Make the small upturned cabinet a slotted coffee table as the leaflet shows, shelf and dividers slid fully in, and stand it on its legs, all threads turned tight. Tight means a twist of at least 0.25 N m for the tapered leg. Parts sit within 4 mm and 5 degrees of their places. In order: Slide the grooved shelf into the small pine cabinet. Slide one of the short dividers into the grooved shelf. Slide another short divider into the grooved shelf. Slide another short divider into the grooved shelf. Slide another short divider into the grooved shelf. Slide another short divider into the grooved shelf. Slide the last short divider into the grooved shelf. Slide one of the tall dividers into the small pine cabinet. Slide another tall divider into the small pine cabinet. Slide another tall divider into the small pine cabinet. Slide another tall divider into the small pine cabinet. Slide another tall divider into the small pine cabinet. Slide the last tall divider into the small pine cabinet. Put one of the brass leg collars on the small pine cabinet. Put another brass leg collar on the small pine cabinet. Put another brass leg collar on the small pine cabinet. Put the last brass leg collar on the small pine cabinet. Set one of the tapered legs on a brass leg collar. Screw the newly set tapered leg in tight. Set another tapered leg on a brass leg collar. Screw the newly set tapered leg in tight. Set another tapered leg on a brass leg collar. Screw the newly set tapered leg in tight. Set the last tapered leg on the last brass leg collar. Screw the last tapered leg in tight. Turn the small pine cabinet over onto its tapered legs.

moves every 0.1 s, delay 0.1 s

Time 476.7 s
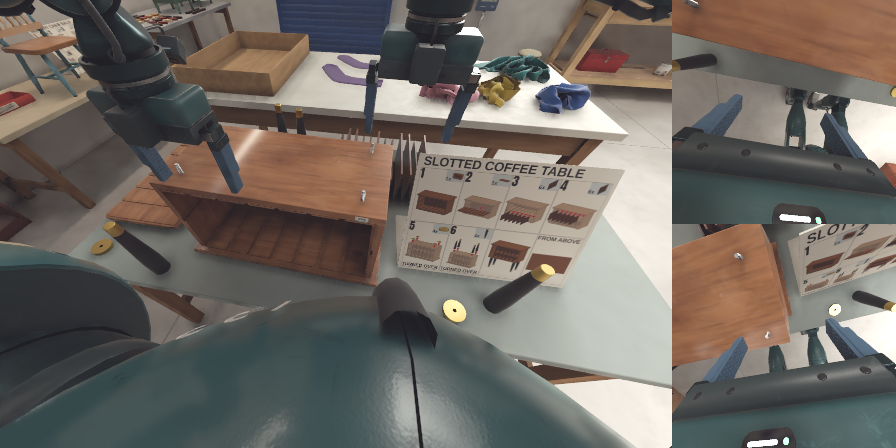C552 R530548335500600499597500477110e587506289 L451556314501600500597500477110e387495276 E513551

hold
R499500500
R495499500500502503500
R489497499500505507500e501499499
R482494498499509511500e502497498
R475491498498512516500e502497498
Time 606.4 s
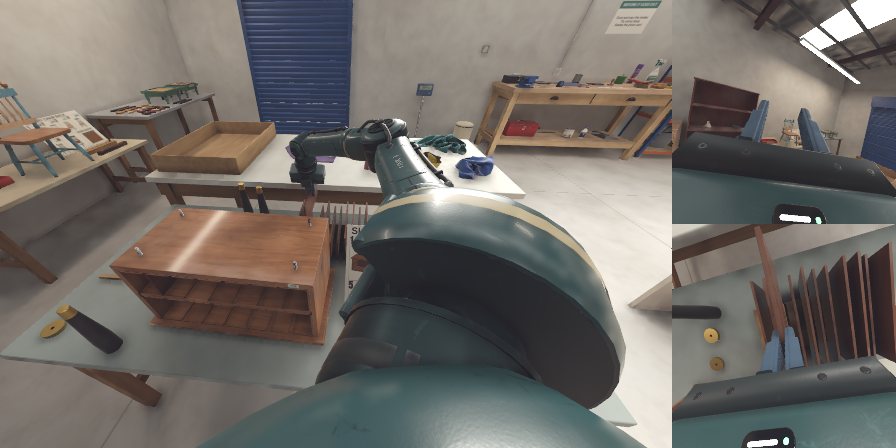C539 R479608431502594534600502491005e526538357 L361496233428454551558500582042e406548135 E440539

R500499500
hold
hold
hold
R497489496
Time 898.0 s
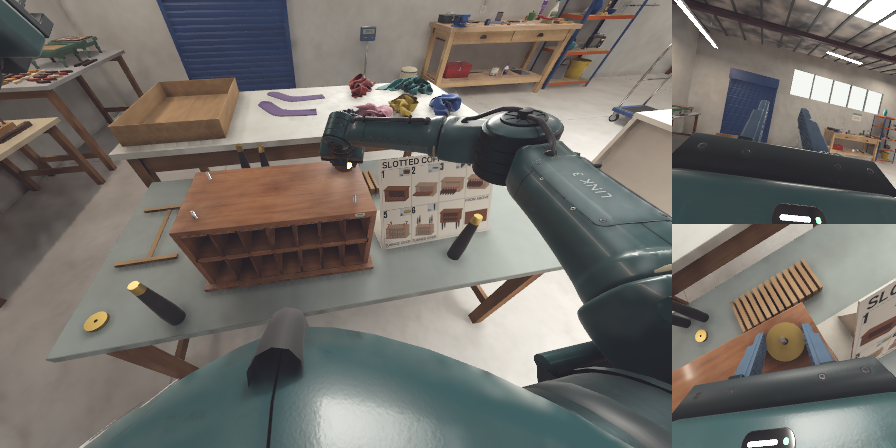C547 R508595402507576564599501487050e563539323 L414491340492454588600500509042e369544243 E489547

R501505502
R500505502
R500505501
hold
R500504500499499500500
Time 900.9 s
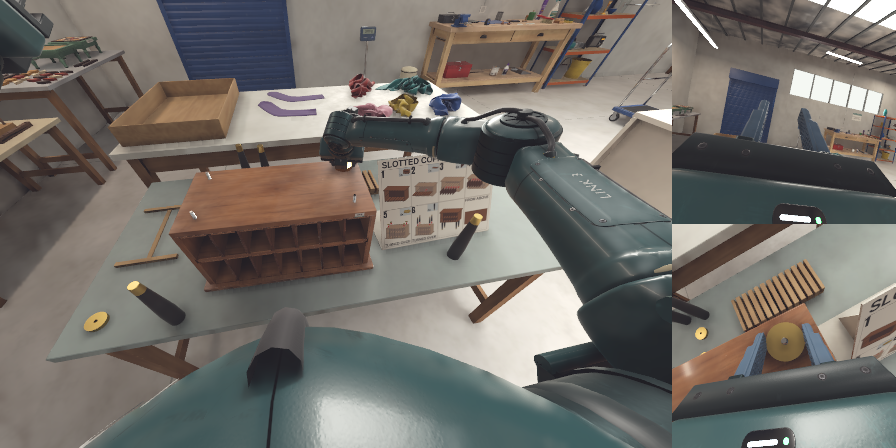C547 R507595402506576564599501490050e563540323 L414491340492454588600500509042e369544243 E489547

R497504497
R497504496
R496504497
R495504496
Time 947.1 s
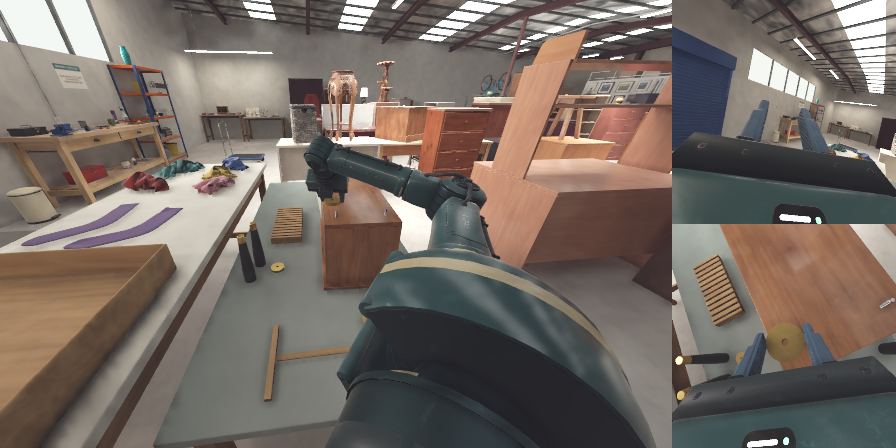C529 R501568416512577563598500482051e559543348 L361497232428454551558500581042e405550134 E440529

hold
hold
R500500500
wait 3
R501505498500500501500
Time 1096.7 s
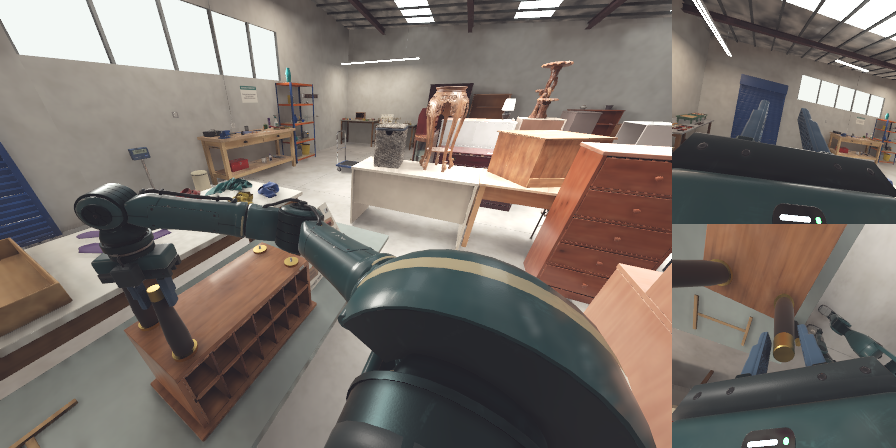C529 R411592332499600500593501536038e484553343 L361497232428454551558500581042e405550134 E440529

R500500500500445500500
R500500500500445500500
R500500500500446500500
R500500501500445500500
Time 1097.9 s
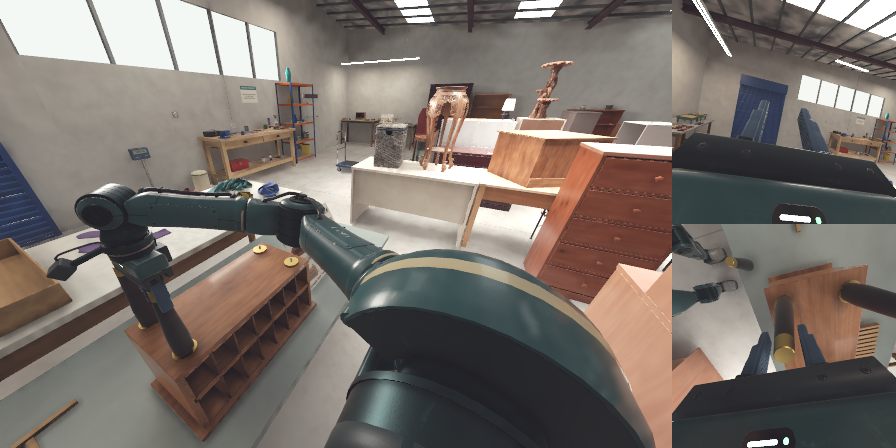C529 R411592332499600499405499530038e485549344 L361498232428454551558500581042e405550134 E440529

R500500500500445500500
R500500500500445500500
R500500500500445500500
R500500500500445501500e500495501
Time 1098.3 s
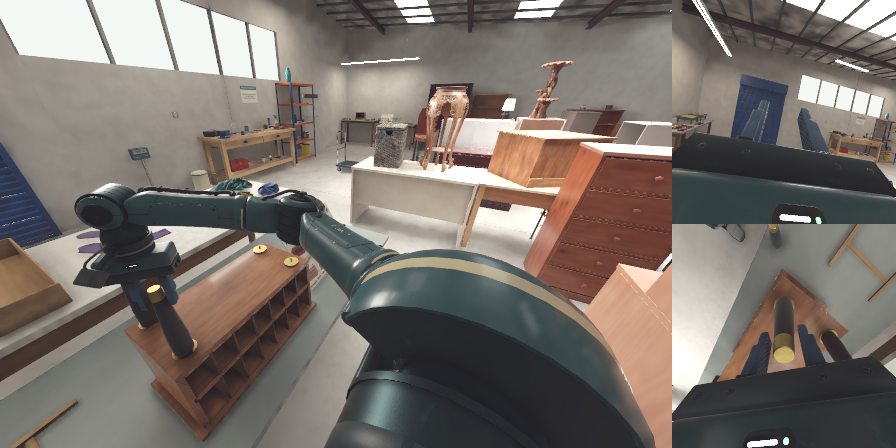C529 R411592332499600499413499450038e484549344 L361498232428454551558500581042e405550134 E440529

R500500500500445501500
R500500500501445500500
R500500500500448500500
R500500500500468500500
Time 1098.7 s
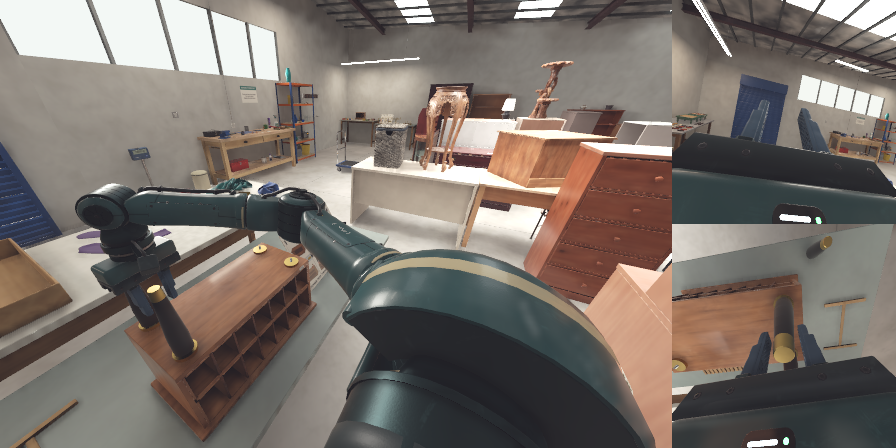C529 R411592332499600500478500402038e485548344 L361498232428454551558500581042e405550134 E440529

R500500500500489500500
R500500500
hold
R500500500500500500462
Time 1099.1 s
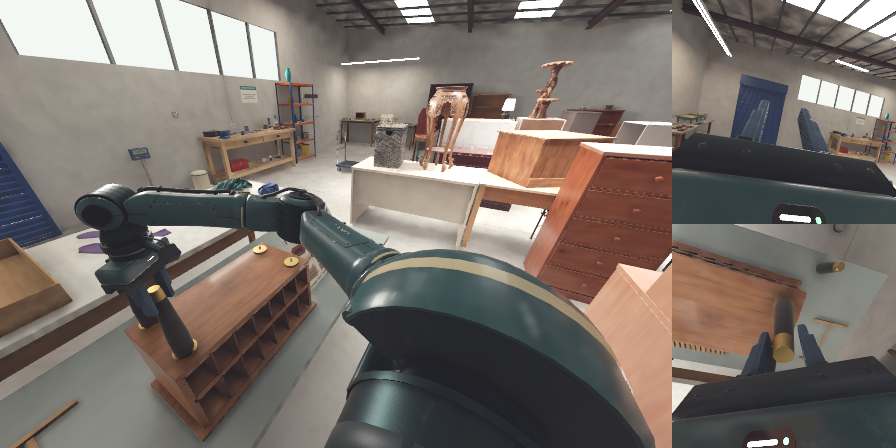C529 R411592332499600500497500400038e485548344 L361498232428454551558500581042e405550134 E440529

hold
hold
hold
R500500500500504500500
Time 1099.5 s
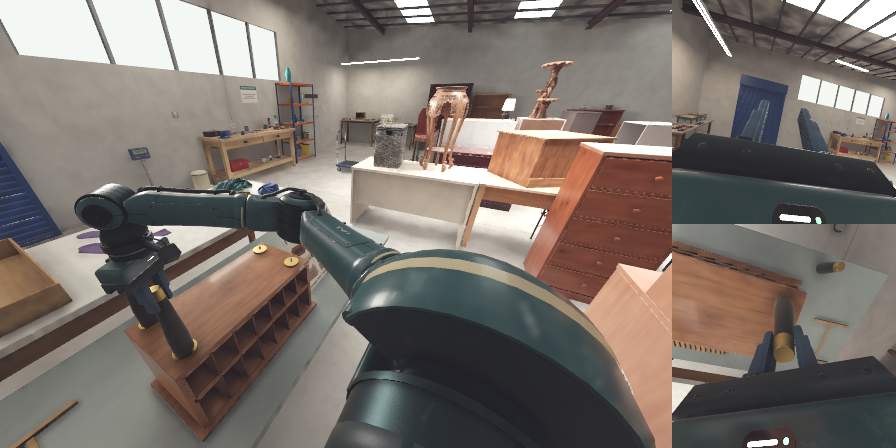C529 R411592332499600500497500400026e485548344 L361498232428454551558500581042e405550134 E440529

R500500500500523500500
R500500500500544500500
R500500500500553500500e500500500
R500500500500555500500
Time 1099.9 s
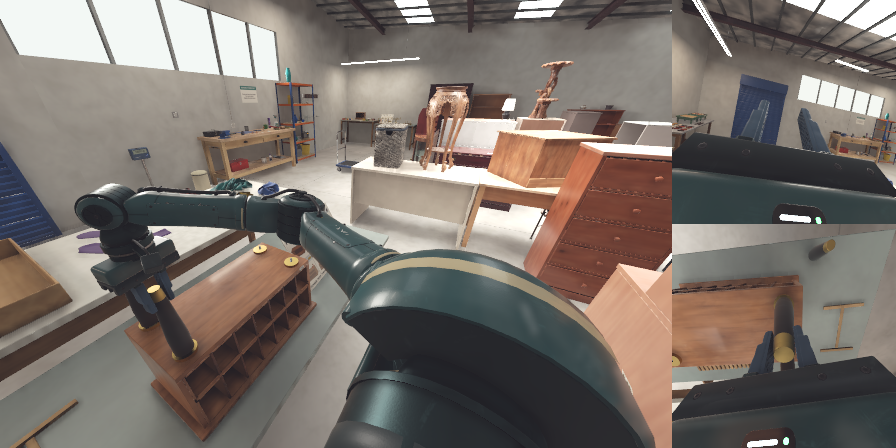C529 R411592332499600500446499416026e485548344 L361498232428454551558500581042e405550134 E440529

R500500500500555500500
R500500500500555500500
R500500500500555500500e500500500
R500500499500555500500
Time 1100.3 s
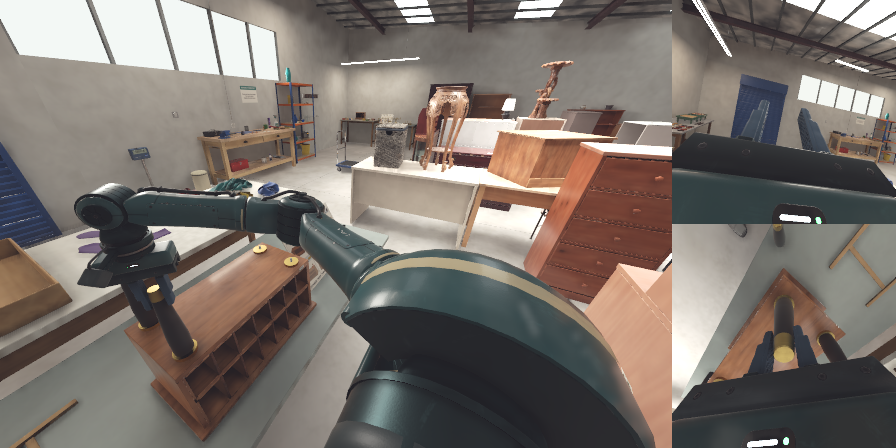C529 R411592332499600500402499483026e484549344 L361497232428454551558500581042e405550134 E440529

R500500500500555500500
R500500500500556500500
R500500499500556501500e500502500
R500500499500555501500
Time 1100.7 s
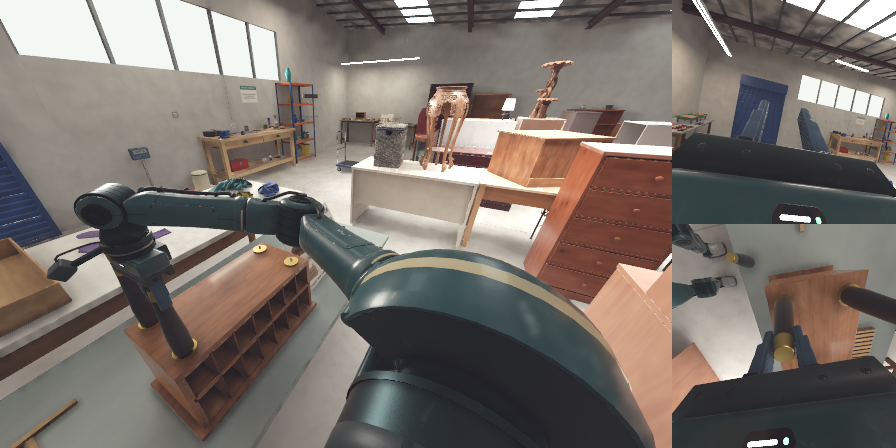C529 R411592332499600500421500561026e484550344 L361497232428454551558500581042e405550134 E440529

R500500500500554500500
R499500500500554500500e501501500
R500500500500555500500
R500500500500555500500
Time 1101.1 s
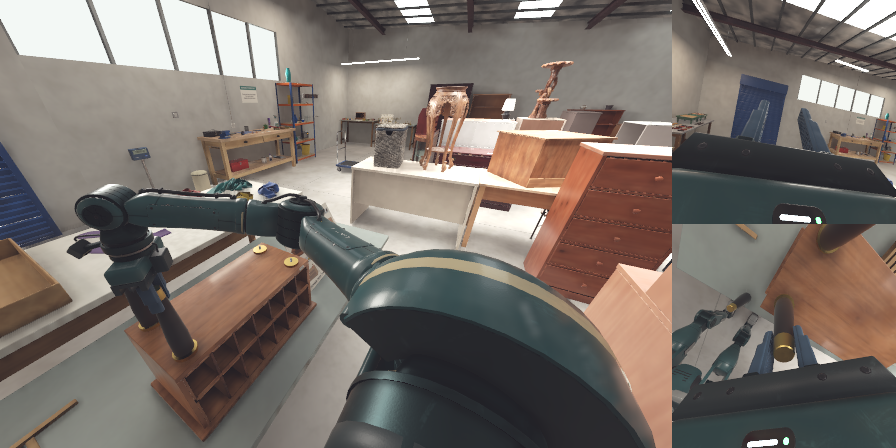C529 R411592332499600500490500600026e484550344 L361497232428454551558500581042e405550134 E440529

R500500500500555500500
R500500500500555500500e501501500
R499500500500555500500
R499500500500555500500
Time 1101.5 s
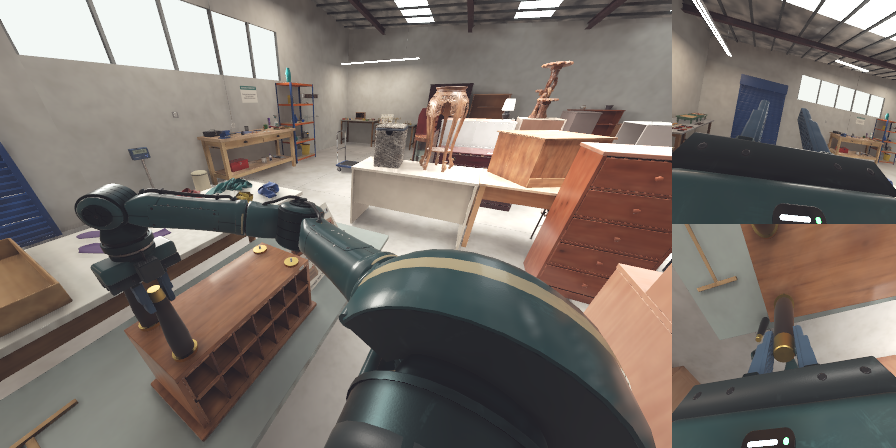C529 R411592332499600500566501575026e484552344 L361498232428454551558500581042e405550134 E440529

R500500500500556500500
R500500500500556500500
R500500500500555500500e500501500
R500500500500555500500
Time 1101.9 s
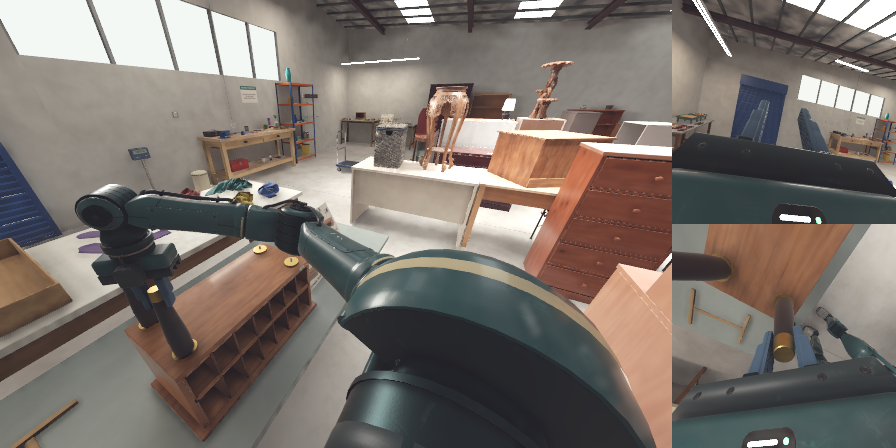C529 R411592332499600499600501501026e484553343 L361498232428454551558500581042e405550134 E440529

R500500500500555500500
R500500500500555500500
R500500500500555500500e499503499
R500500500500552500500
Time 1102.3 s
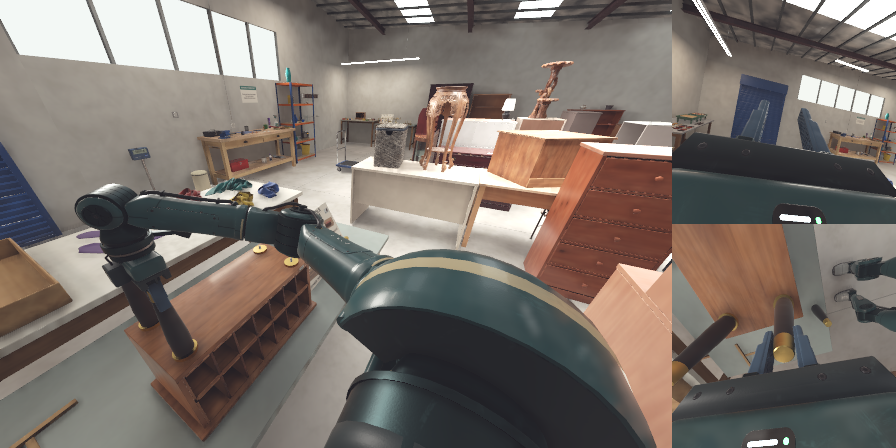C529 R411592332499600500569500427026e483555343 L361497232428454551558500581042e405550134 E440529

R500500500500532500500
R500500500500511500500
hold
hold
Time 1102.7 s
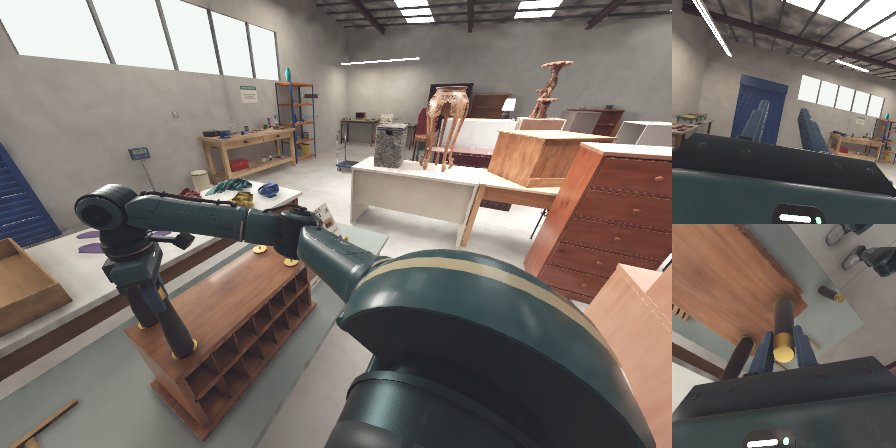C529 R411592332499600500546500411026e483556342 L361497232428454551558500581042e405550134 E440529

R500500500500477500512
R500500500500454500500
R500500500500446500500e502494502
R500500500500446500500
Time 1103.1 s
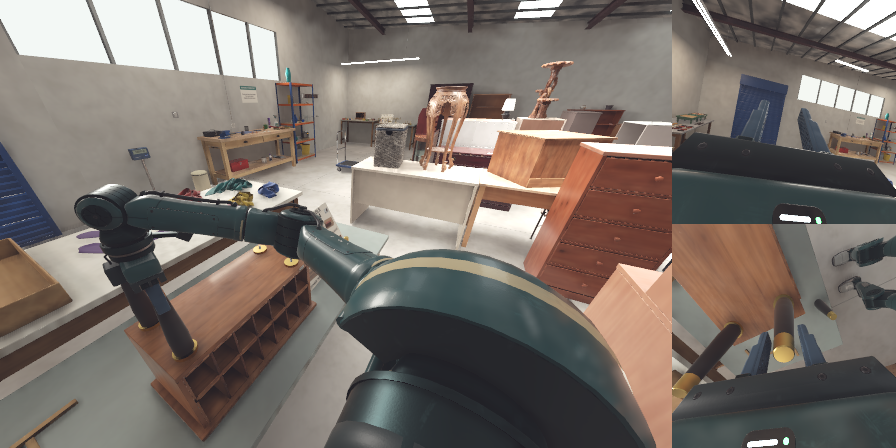C529 R411592332499600500585501447038e483554343 L361497232428454551558500581042e405550134 E440529

R500500500500445500500
R500500500500445500500
R500500500500445500500
R500500500500446500500e502493502
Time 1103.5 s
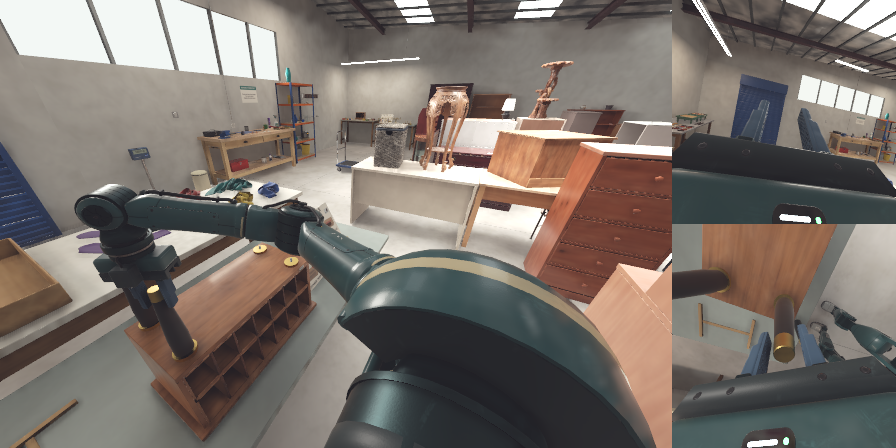C529 R411592332499600500597501526038e484553343 L361497232428454551558500581042e405550134 E440529

R500500500500445500500
R500500500500445500500
R500500500500445500500
R500500500500445500500
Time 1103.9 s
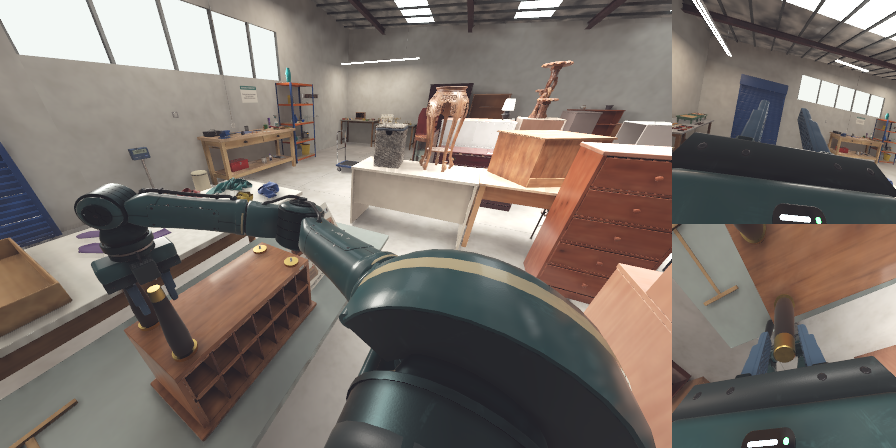C529 R411592332499600499547501588038e484551344 L361497232428454551558500581042e405550134 E440529

R500500500500445500500
R500500500500445500500e501494501
R500500500500445500500
R500500500500445500500
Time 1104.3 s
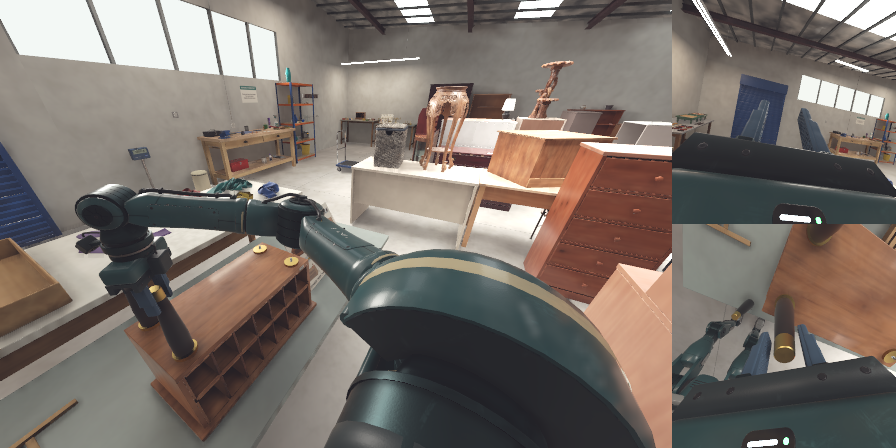C529 R411592332499600499466500594038e484550344 L361498232428454551558500581042e405550134 E440529

R500500500501445500500
R500500500501445500500
R500499500500445500500
R500500500500445500500e501496501
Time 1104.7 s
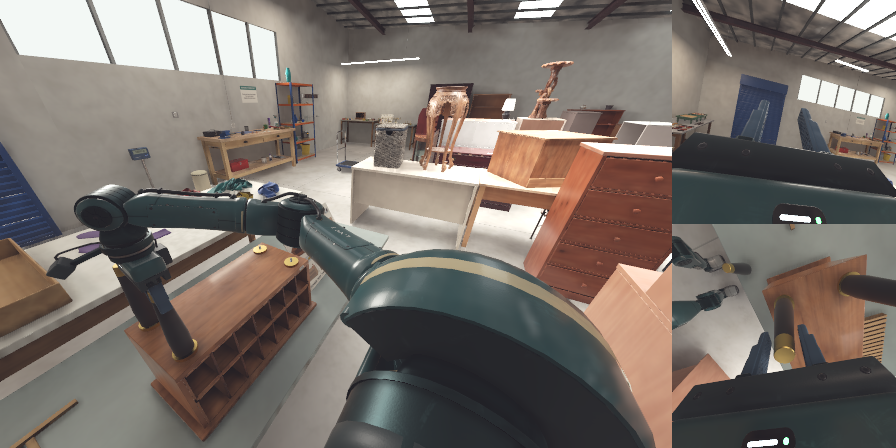C529 R411592332499600500408499539038e484550344 L361498232428454551558500581042e405550134 E440529

R500500500500445500500
R500500500500445500500
R500499501500446500500
R500500500500446500500
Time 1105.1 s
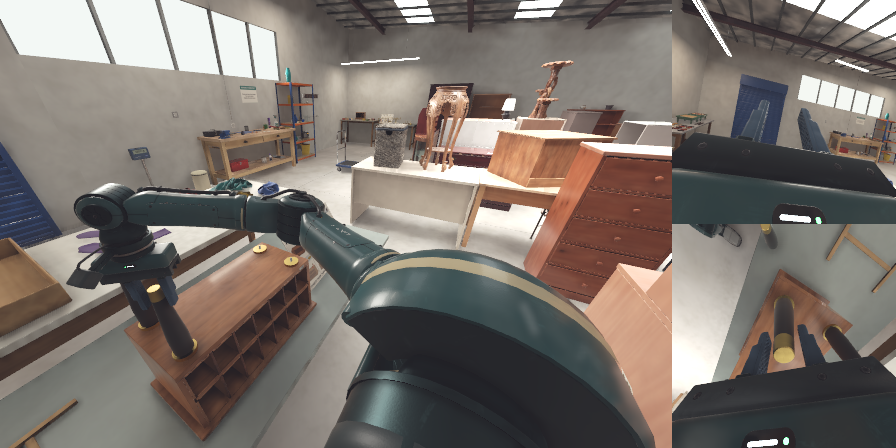C529 R411592332499600500409499459038e484549344 L361497232428454551558500581042e405550134 E440529

R500500500500445500500e502495501
R500500500500445500500
R500500500500445500500
R500501500500449500500
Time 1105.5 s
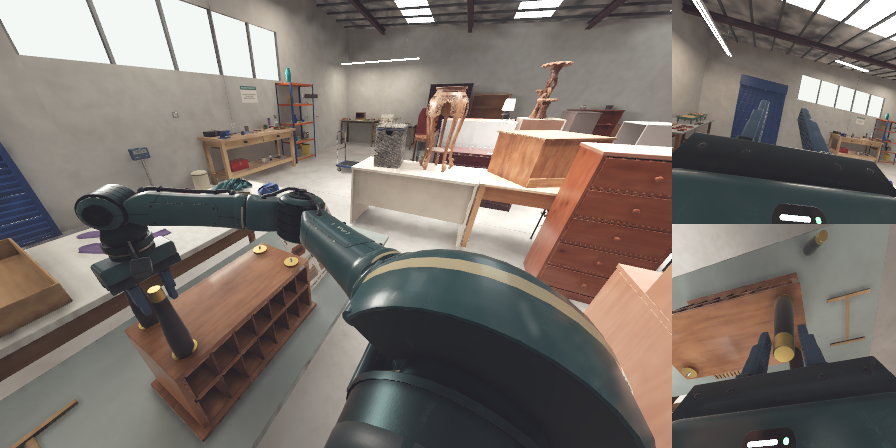C529 R411592332499600500468499405038e485548344 L361498232428454551558500581042e405550134 E440529

R500500500500468500500
R500500500500488500500
hold
hold
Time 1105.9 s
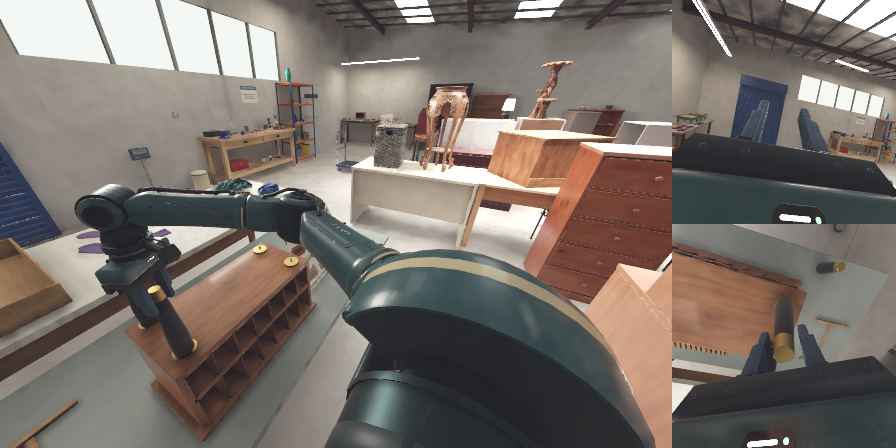C529 R411592332499600500497500400038e485548344 L361498232428454551558500581042e405550134 E440529

R500500500500501500462
hold
hold
hold
R500500500500503500500
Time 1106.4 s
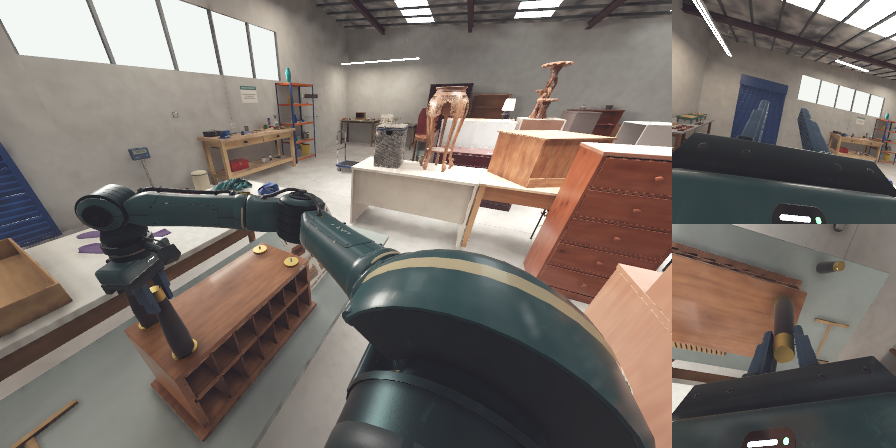C529 R411592332499600500496500400027e485548344 L361498232428454551558500581042e405550134 E440529

R500500500500522500500
R500500500500544500500e500500500
R500500500500553500500
R500500500500555500500
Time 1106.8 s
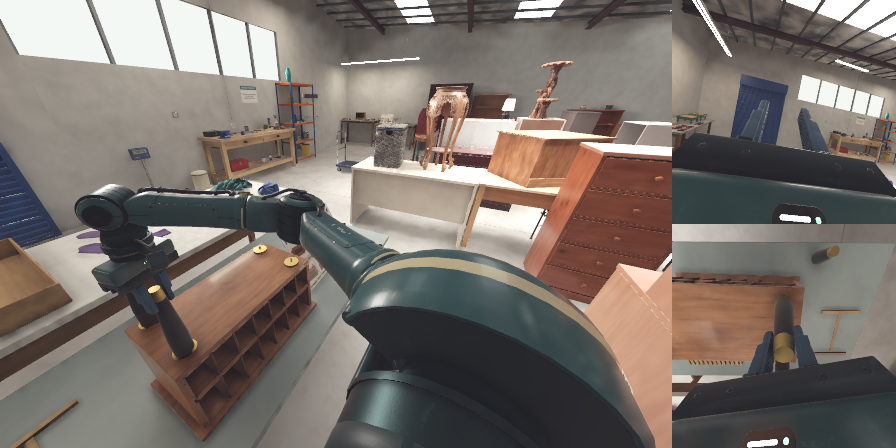C529 R411592332499600500454499411026e485548344 L361497232428454551558500581042e405550134 E440529

R500500500500555500500
R500500500500555500500e501501500
R500500500500554500500
R500500500500555501500
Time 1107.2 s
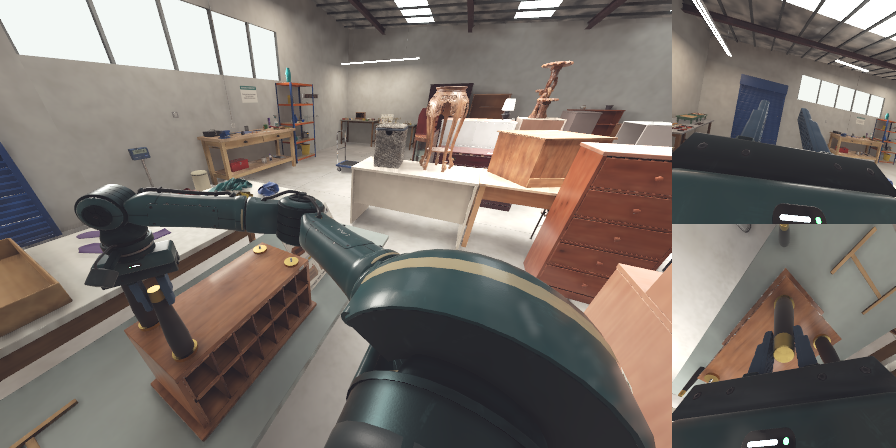C529 R411592332499600500404499473026e484549344 L361498232428454551558500581042e405550134 E440529

R500500500500555501500e501500501
R500500500500555500500
R500500500500555500500
R500500500500555500500
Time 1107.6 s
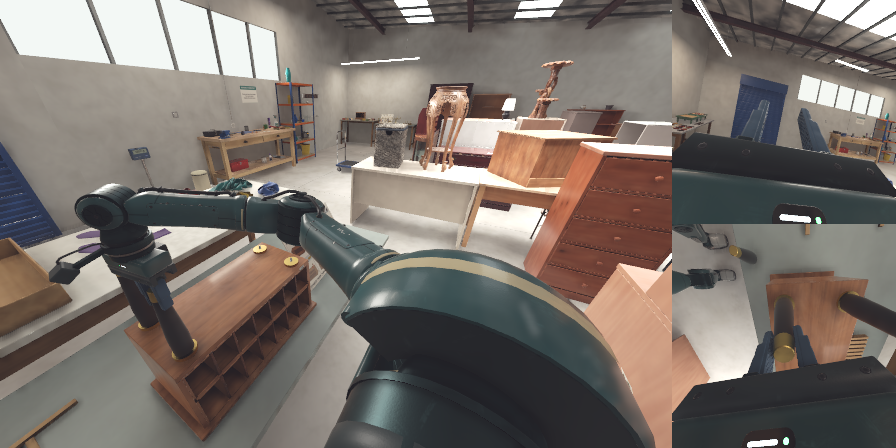C529 R411592332499600500415500553026e484549344 L361497232428454551558500581042e405550134 E440529

R500500500500555500500
R500500500500555500500e500500500
R500500500500554500500
R500500500500555500500
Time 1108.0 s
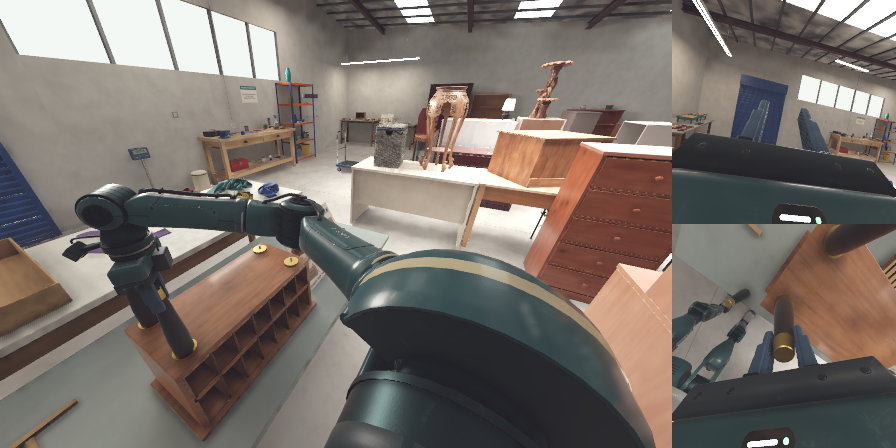C529 R411592332499600499481500598026e484551344 L361497232428454551558500581042e405550134 E440529

R500500500500555500500
R500500500500555500500
R500500500500555500500e500501500
R500500500500555500500
